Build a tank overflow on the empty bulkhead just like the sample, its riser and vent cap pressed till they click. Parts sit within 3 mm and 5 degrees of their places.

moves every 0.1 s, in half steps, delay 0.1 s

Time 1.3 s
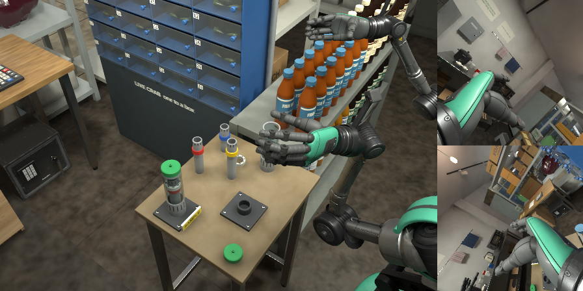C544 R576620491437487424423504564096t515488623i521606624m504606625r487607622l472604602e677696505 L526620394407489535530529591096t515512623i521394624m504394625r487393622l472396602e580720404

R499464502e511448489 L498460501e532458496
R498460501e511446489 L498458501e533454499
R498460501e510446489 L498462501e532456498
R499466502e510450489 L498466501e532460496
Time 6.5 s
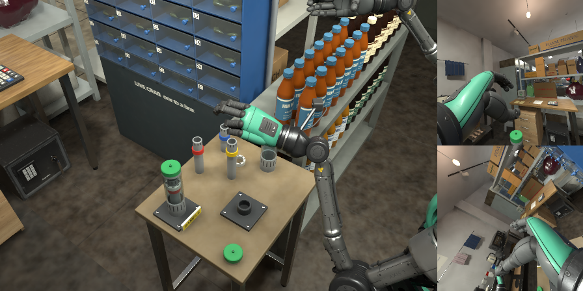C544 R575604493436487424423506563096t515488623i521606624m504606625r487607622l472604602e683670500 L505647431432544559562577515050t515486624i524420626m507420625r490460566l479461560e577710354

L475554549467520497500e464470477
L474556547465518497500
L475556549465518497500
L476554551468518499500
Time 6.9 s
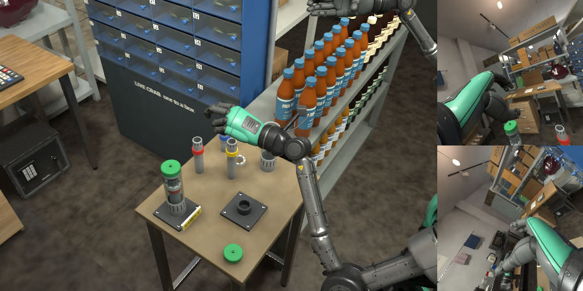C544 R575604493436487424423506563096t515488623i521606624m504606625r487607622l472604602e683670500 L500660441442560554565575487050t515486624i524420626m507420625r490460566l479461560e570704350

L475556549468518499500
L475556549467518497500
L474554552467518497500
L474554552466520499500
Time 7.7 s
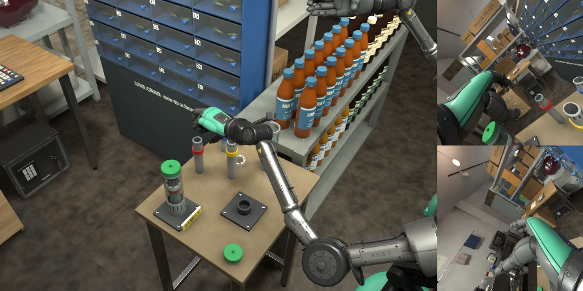C544 R575604493436487424423506563096t515488623i521606624m504606625r487607622l472604602e683670500 L489685462458585531558552437050t515486624i524420626m507420625r490460566l479461560e559690359

L474556554468518499500
L478552552468518499500
L482544546472516499500
L485534537478512499500
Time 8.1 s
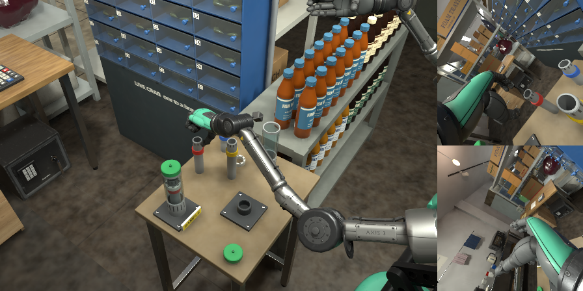C544 R575604493436487424423506563096t515488623i521606624m504606625r487607622l472604602e683670500 L484698472463592515549533419050t515486624i524420626m507420625r490460566l479461560e558681374

L492520524487508500500
L498508513494504502500
L500504506
L499502503498502501500
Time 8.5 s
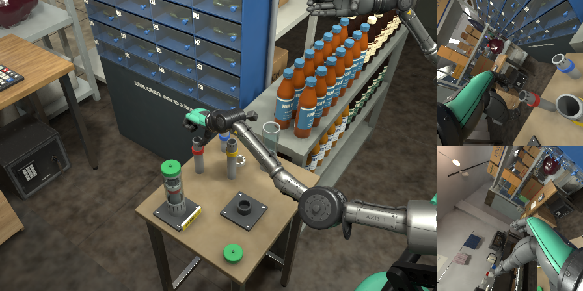C544 R575604493436487424423506563096t515488623i521606624m504606625r487607622l472604602e683670500 L482702476464593508545525415050t515486624i524420626m507420625r490460566l479461560e559675383

L499502503
hold
hold
hold
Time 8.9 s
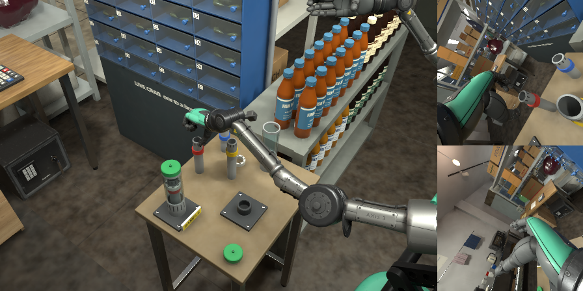C544 R575604493436487424423506563096t515488623i521606624m504606625r487607622l472604602e683670500 L482702476464593508545525414050t515486624i524420626m507420625r490460566l479461560e560674384

hold
L504516511503500501500
L508530523504500501500t500499500
L508540516i500501500m500502500
L505540507t500497500i500503500m500503500
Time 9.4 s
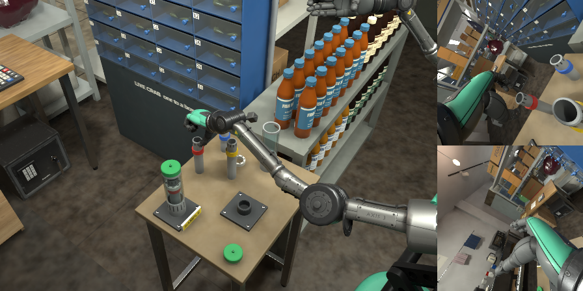C544 R575604492436487424423506563096t515488623i521606624m504606625r487607622l472604602e683670500 L482705478464593509545526414050t515486624i524420626m507420625r490460566l479461560e561675386

L500536500t500496500i500502500m500502500l500500499
L499526498t500495500i500502500m500502500r500500497l500500498
L500514500t500499500r500499500l501500500
Lt500501500r500500501l500500501
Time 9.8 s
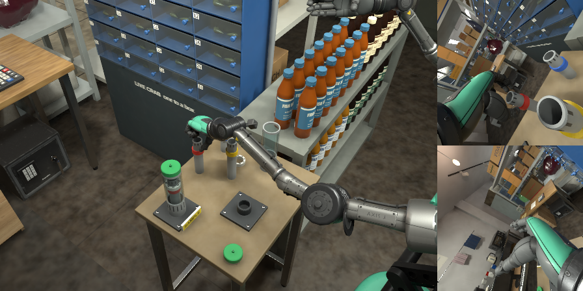C544 R575604493436487424423506563096t515488623i521606624m504606625r487607622l472604602e683670500 L483712479464593510545526415044t515482624i524423626m507422625r490460565l478461559e562676387

hold
Lt500498500i500503500m500503500
Lt500495500i500505500m500505500
Li500506500m500505500
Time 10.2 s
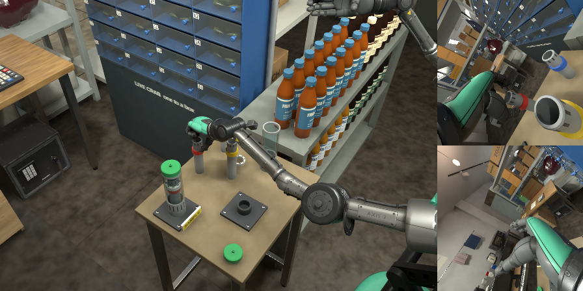C544 R575604493436487424423506563096t515488623i521606624m504606625r487607622l472604602e683670500 L483713479464593510545526415042t515482624i524425626m507425625r490460566l478461560e562676387

Lt500496500i500506500m500505500
Lt500496500i500506500m500505500
Lt500496500i500506500m500505500
Lt500496500i500506500m500505500
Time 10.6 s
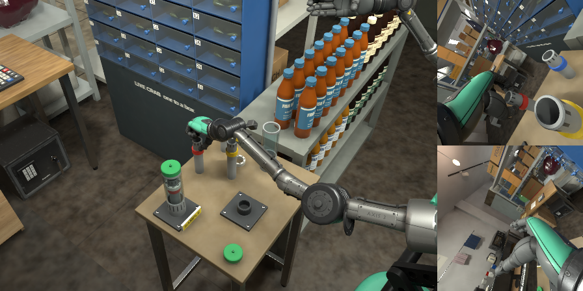C544 R575604493436487424423506563096t515488623i521606624m504606625r487607622l472604602e683670500 L483713479464593510545526415030t515477624i524432626m507431625r490460566l478461560e562676387

Lt500499500i500501500m500501500
Lt500495499i500502499m500501499r500500498l501500498
Lr500500497
Lt500493499i499504499m499504499l501500497
Lr500500497
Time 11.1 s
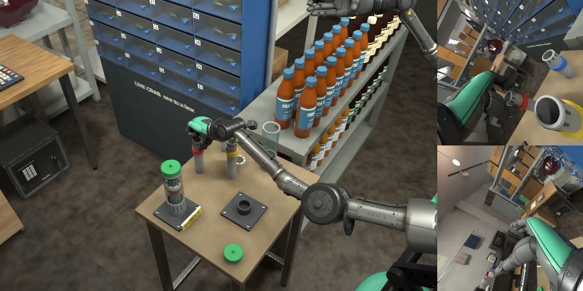C544 R575604493436487424423506563096t515488623i521606624m504606625r487607622l472604602e683670500 L483713479464593510545526415028t515476625i524434626m507432625r490460564l479461558e562676387

hold
Lt501494499m500503499r500499498l500499498
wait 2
L501498497
L504494494500498500500
L511488488500496500500
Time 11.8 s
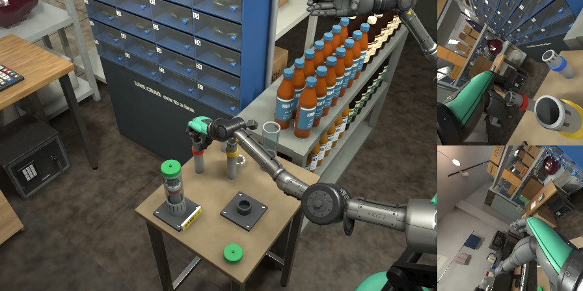C544 R575604493436487424423506563096t515488623i521606624m504606625r487607622l472604602e683670500 L483713479464593510545526414028t515477625i524434626m506433625r490459561l479460555e562677387

L516484480500494500500
L525478468500492500500
L534472458500488500500
L543470447500484500500e488528436
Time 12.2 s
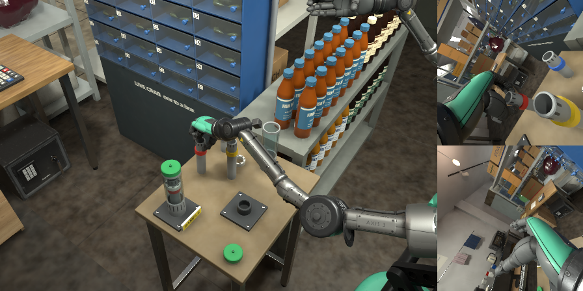C544 R575604493436487424423506563096t515488623i521606624m504606625r487607622l472604602e683670500 L486709475463593508548526417028t515477625i524434626m506433625r490459561l479460555e561681380

L550470438499482498500e489524434
L555470432497480499500e493522437
L558472429497478499500e496520440
L559472426499478498500
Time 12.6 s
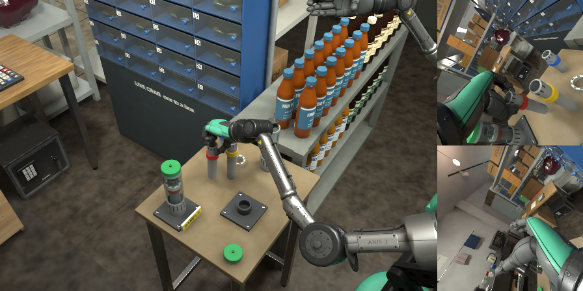C544 R575604493436487424423506563096t515488623i521606624m504606625r487607622l472604602e683670500 L497702462462593503559527423028t515477625i524434626m506433625r490459561l479460555e559687366

L559474426499478498500
L556480430497478499500
L551486435497478499500
L544496444497478497500
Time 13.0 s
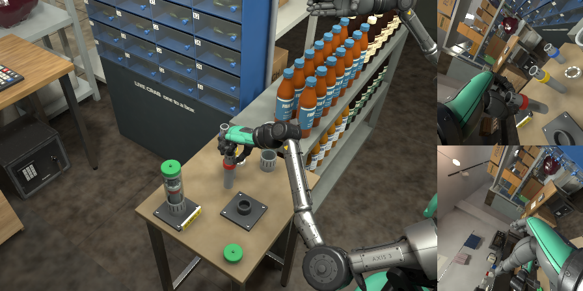C544 R575604493436487424423506563096t515488623i521606624m504606625r487607622l472604602e683670500 L509697447462593497570527434028t515477625i524434626m506433625r490459561l479460555e559691354

L537506453497480497500
L528514465497482499500
L517516477497486499500
L511514488497492499500
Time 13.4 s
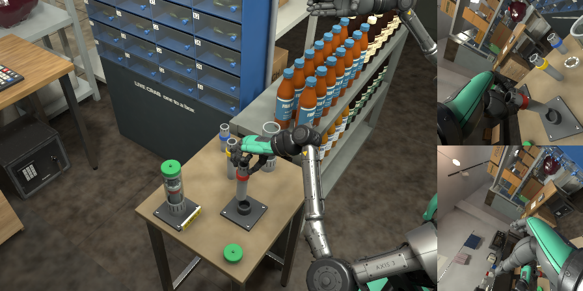C544 R575604493436487424423506563096t515488623i521606624m504606625r487607622l472604602e683670500 L518698437464593491579526445028t515477625i524434626m506433625r490459561l479460555e561693349

L506510494498496501500
L501506497
L499504498499498498500
Lt499494499r500500499
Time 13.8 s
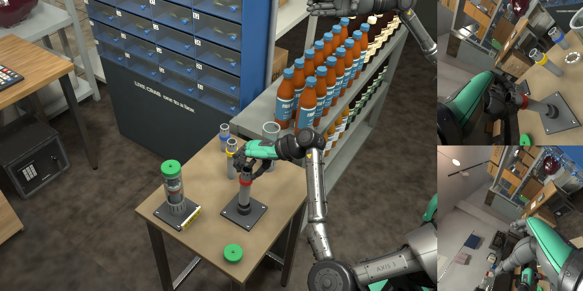C544 R575604493436487424423506563096t515488623i521606624m504606625r487607622l472604602e683670500 L519700435464593489581525448028t515477625i524434626m506433625r490459561l479460555e562694348

hold
hold
L500502500
L500504500
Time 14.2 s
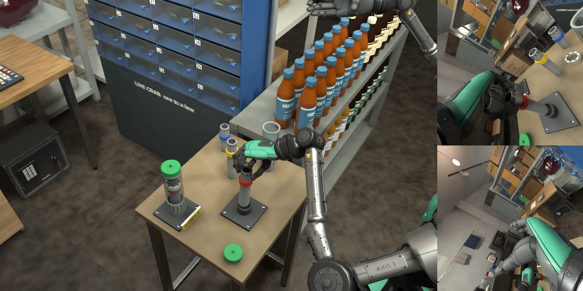C544 R575604493436487424423506563096t515488623i521606624m504606625r487607622l472604602e683670500 L519700435465593489582524448028t514477625i524434626m506433625r490459561l479460555e562694348

L500506500501500497500
L500508500
L499508503501500497500
L499508503
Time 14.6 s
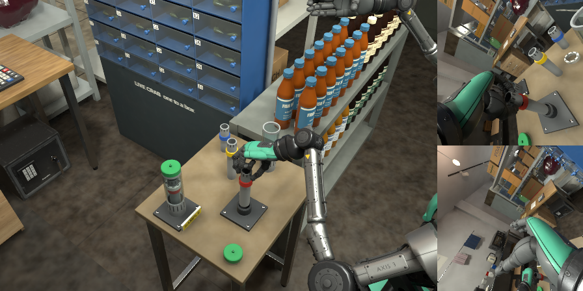C544 R575604493436487424423506563096t515488623i521606624m504606625r487607622l472604602e683670500 L519701435466594489582523448028t514477625i523434626m506433625r490459561l479460555e562695348

L500506500499500498500
L500504500499500498500
L500502500
hold
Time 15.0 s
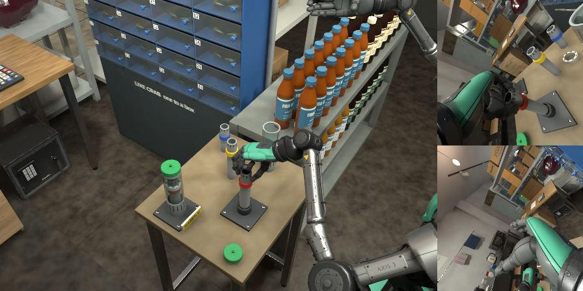C544 R575604493436487424423506563096t515488623i521606624m504606625r487607622l472604602e683670500 L519702435468594489583522448028t514477625i523434626m506433625r490459561l479460555e562695348

hold
Lt501493499
hold
L500502500502500499500
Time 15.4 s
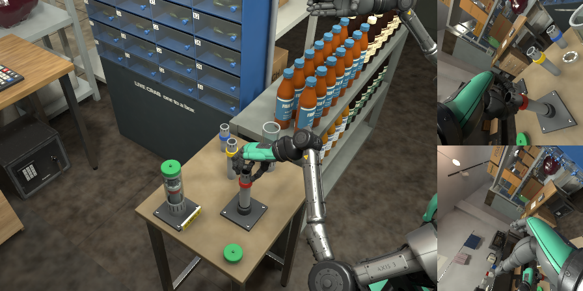C544 R575604493436487424423506563096t515488623i521606624m504606625r487607622l472604602e683670500 L519702435468594489583522448028t514477625i523434626m506433625r490459561l479460555e562695348

hold
L502506499
L502510499
L502514499
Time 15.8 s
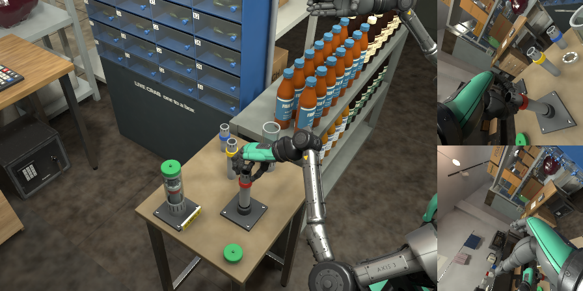C544 R575604493436487424423506563096t515488623i521606624m504606625r487607622l472604602e683670500 L519703435468594490583523448028t515476625i524434626m506433625r490459561l479460555e562695348

L500512500
L500508500
hold
hold
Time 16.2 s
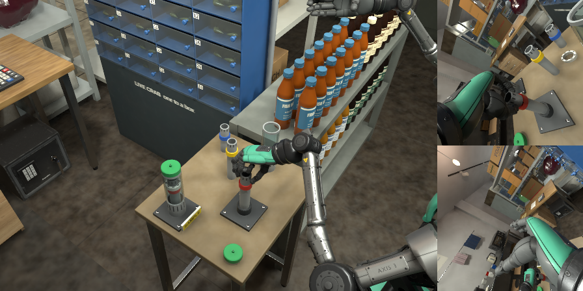C544 R575604493436487424423506563096t515488623i521606624m504606625r487607622l472604602e683670500 L519705435468594490583522448028t515476625i524434626m506433625r490459561l479460555e563696348

hold
L500508500t502486497i499507499m500505499
L500516500t503475493i499512497m500510497l500500499
L502520499t504467487i498516494m500515494r500499498l500499498e501500491
L502518499i498517494
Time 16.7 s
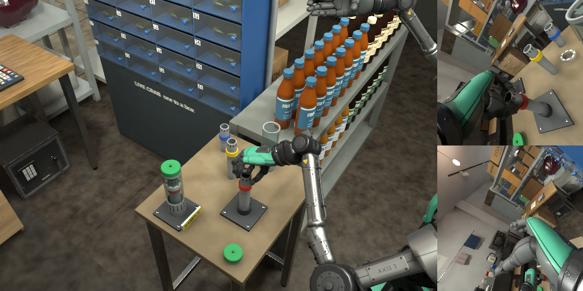C544 R575604493436487424423506563096t515488623i521606624m504606625r487607622l472604602e683670500 L519707435468594490583522448026t515475625i524435626m506434626r490459561l479460555e563696347

L500514500t503467488i497518494m499516494r500499497l500499498
L500514500t503468488l500499498
L502516499r499499498
L500520500
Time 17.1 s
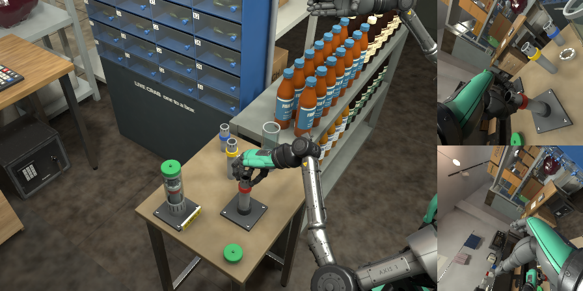C544 R575604492436487424423506563096t515488623i521606624m504606625r487607622l472604602e683670500 L519709435468594490583523449024t514474624i524435626m506434625r490458558l478458552e563696346

L500526500
L500530500
L500532500
L499534498
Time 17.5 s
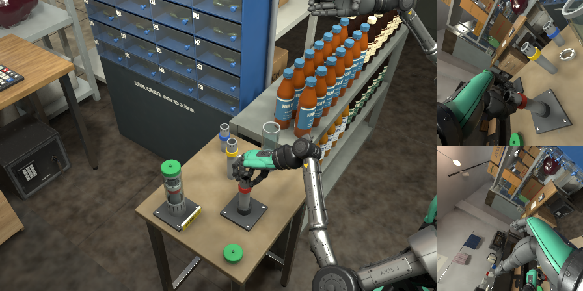C544 R576603492436487424423506563096t515488623i521606624m504606625r487607622l472604602e683670500 L519709436467594491583524449023t513472624i524435626m505433626r490458557l478458551e564697346

hold
L498528501
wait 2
L498530501
L498532501
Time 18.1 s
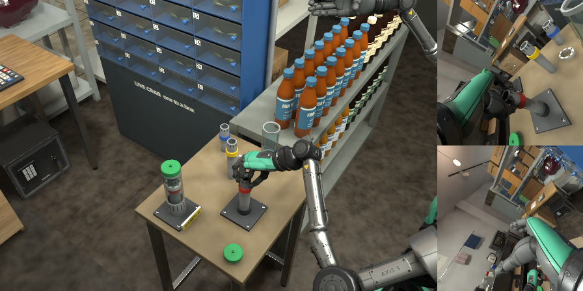C544 R576603492436487424423506563096t515488623i521606624m504606625r487607622l472604602e683670500 L519711435467594491583524449023t511472623i525435626m505433626r490458557l478458551e564697346

L498534501
L498534501
hold
hold
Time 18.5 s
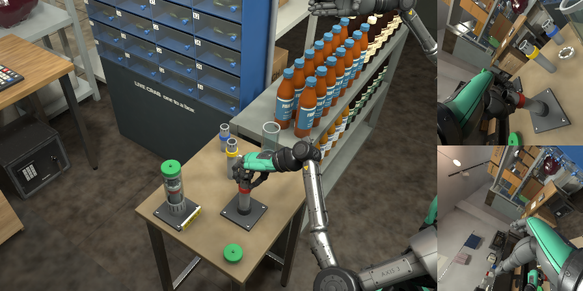C544 R576603492436487424423506563096t515488623i521606624m504606625r487607622l472604602e683670500 L519712435467594491583524449022t510472623i525435626m505433626r490458557l478458551e564697345

L498516501
L498506501
L498500501
L500496500
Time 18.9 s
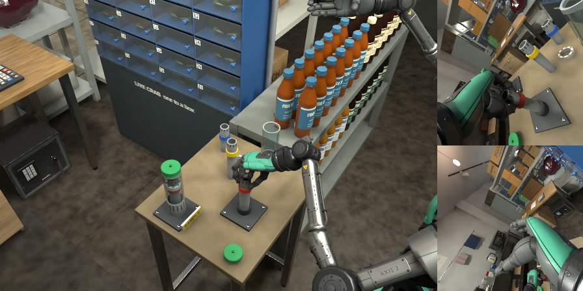C544 R575604492436487424423506563096t515488623i521606624m504606625r487607622l472604602e683670500 L519711435468594490583523449022t510472623i525435626m505434626r490458557l478458551e564697346

L501494502
L501494502
Lt506470489i497517494m500516493r500499499l500500499
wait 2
L501500502
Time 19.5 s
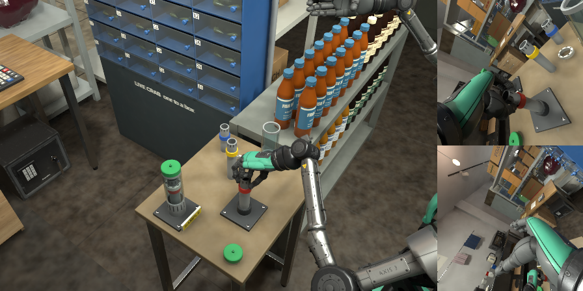C544 R575604493436487424423506563096t515488623i521606624m504606625r487607622l472604602e683670500 L519711435469594490583522448022t511473624i526436626m505434626r490457556l478458551e564697346

L501504502t504476492i497512496m500512495
Lt501492498i499504499m500504498
Lt500501500i500499500m500499500
Li500498500m500499500
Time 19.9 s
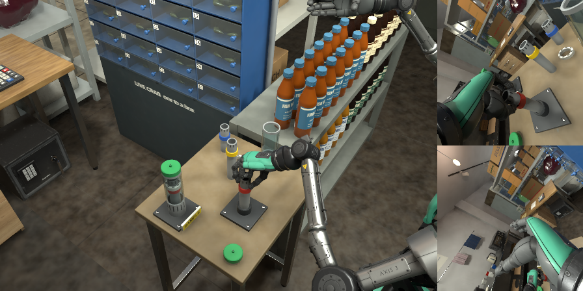C544 R575603492436487424423506563096t515488623i521606624m504606625r487607622l472604602e683670500 L519711435468594490583523449024t510474624i526435626m505434626r490457556l478458551e564697346

Lt501501500i500498500m500498500
Lt501501500i500497500m500498500
Lt502504500i500494500m500495500r500501501l500501501
Lt504510500i499490500m501490499r500501502l501503503
Lt504510500i499490500r500502506l500501504
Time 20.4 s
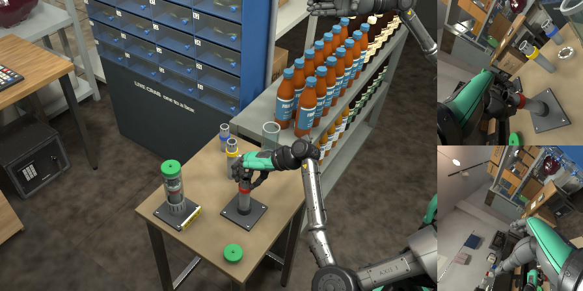C544 R575604493436487424423506563096t515488623i521606624m504606625r487607622l472604602e683670500 L519711436468594490583523448031t511477624i526431626m505430626r490457556l478458551e564697346

Lt503506500r500501504l501502504
Li499497500m501498500r500503504l501501506
Lt500499501r500502504l501501504
Ll500500503
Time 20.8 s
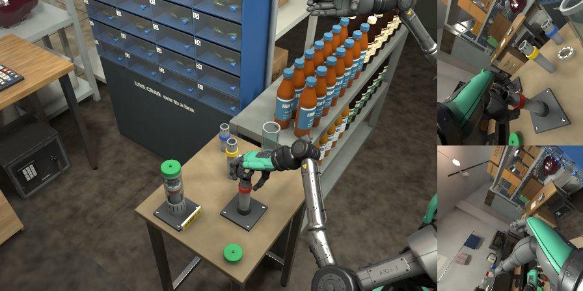C544 R575604493436487424423506563096t515488623i521606624m504606625r487607622l472604602e683670500 L519711436468594490583523448049t515486624i525422626m506422625r490459561l478461556e564697346

hold
Lr500499501
Lr500499501l501500501
Lr500499501
L500498500t500502500i500498500m500498500
L500474500t500508500i500493500m500492500r500500501
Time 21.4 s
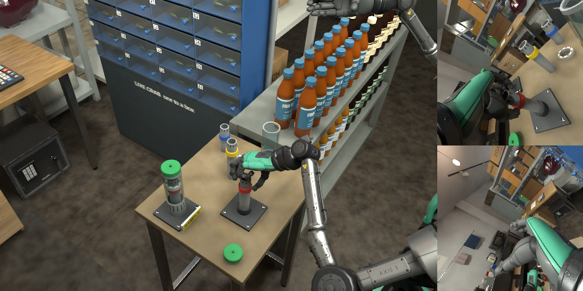C544 R575604493436487424423506563096t515488623i521606624m504606625r487607622l472604602e683670500 L519711436468594490583522448048t515485625i524421626m506422625r490460565l479461560e564697346

L500450506500502500500t500509500i500492500m500491500
L500440536497510499500
L499444568496518499500
L498450592493524498500
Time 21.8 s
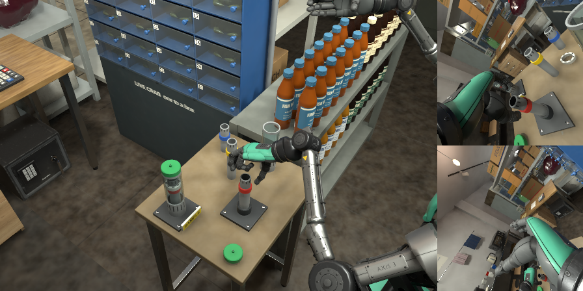C544 R575604492436487424423506563096t515488623i521606624m504606625r487607622l472604602e683670500 L519702439468594490581522446064t515493625i524414626m506413626r490460566l479461560e562695351

L498456598493528498500
L499464600493530498500
L499478600493532498500
L499502594493534498500
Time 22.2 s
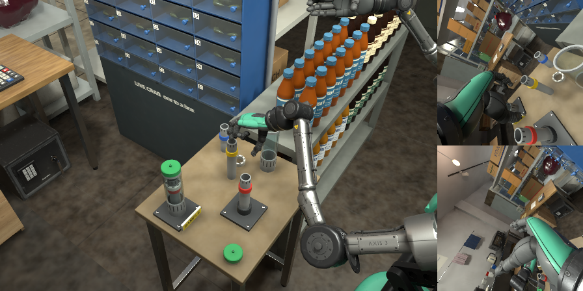C544 R575604493436487424423506563096t515488623i521606624m504606625r487607622l472604602e683670500 L518692459468594491569517430065t515494625i524413626m506412625r490460566l479461560e560688369

L498530585493536498500
L497562571493536498500
L498586556493534498500
L499600539494532500500e512512509
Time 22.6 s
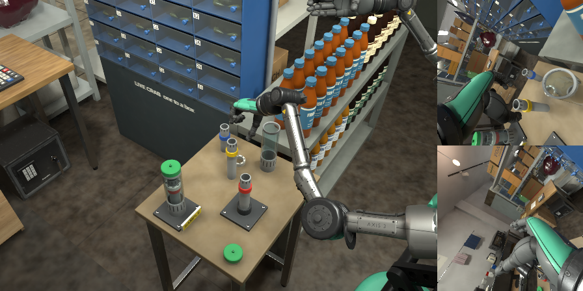C544 R575604493436487424423506563096t515488623i521606624m504606625r487607622l472604602e683670500 L517697478468594493549510414066t515494625i524413626m506412625r490460566l479461560e562683382

L500606530496530499500
L499606526495528498500
L500602525495524498500
L498582520496520499500
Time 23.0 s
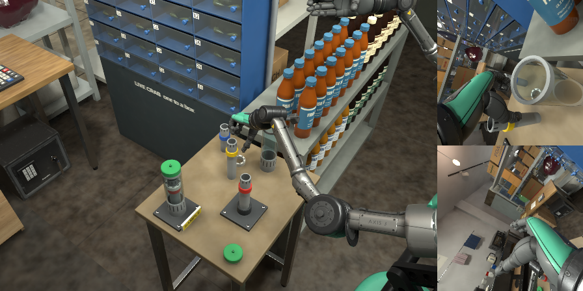C544 R575604492436487424423506563096t515488623i521606624m504606625r487607622l472604602e683670500 L517718485468595495529505404066t515494625i524413626m506412625r490460566l479461560e566685385

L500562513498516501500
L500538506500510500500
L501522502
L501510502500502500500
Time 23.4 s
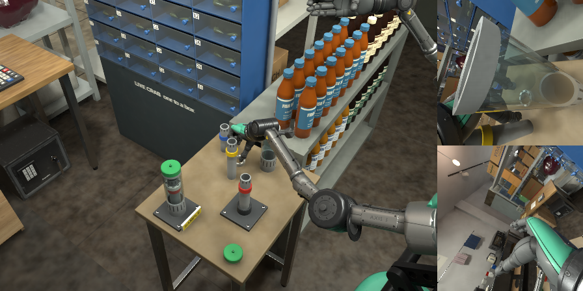C544 R575604493436487424423506563096t515488623i521606624m504606625r487607622l472604602e683670500 L517732489468595496518502402066t515494625i524413626m506412625r490460566l479461560e569686389

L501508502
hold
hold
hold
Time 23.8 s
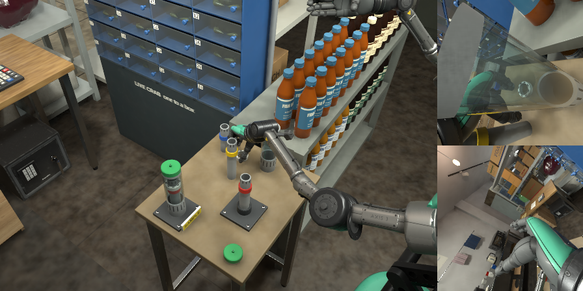C544 R575604493436487424423506563096t515488623i521606624m504606625r487607622l472604602e683670500 L517733489468595496517502401066t515494625i524413626m506412625r490460566l479461560e569686390

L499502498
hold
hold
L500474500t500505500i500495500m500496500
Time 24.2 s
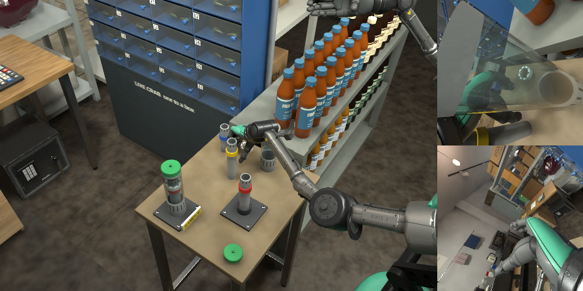C544 R575604493436487424423506563096t515488623i521606624m504606625r487607622l472604602e683670500 L517733489468595497517502401066t515494625i524413626m506412625r490460566l479461560e569686390

L502444499
L508416497502500499500
L515402495504500499500
L525396491506500500500
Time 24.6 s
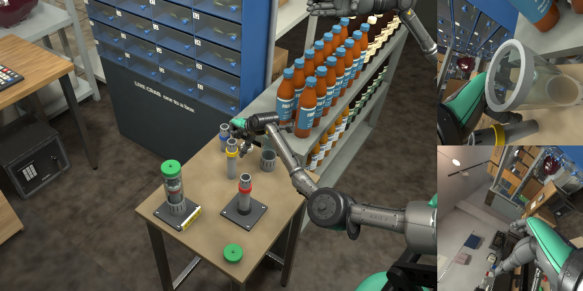C544 R575604493436487424423506563096t515488623i521606624m504606625r487607622l472604602e683670500 L517723489468595497517503401074t515498625i524409626m506409625r490460566l479461560e567684389

L537400489508500499500
L548406485512500498500e480494473
L557412482514500497500
L565420479514500497500
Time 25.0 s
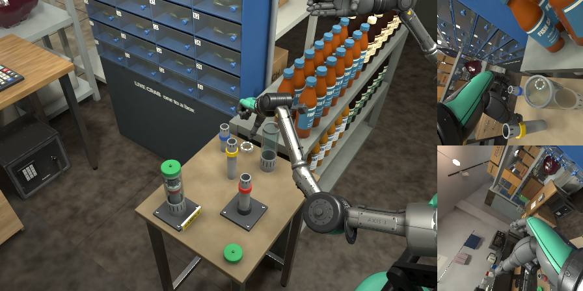C544 R575604493436487424423506563096t515488623i521606624m504606625r487607622l472604602e683670500 L525700487468595504517510402075t515499625i524408626m506409625r490460566l479461560e563682384

L567428479516500497500
L555444483514500497500
L540462488510500499500
L525480493
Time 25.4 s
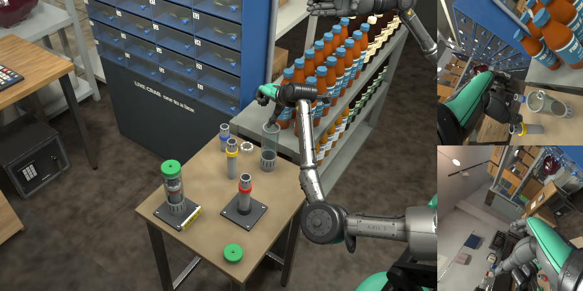C544 R575604493436487424423506563096t515488623i521606624m504606625r487607622l472604602e683670500 L538685484469594515517521404075t515499625i524408626m506409625r490460566l479461560e561684379

L512490498502502499500
L506494500
L504496499
hold
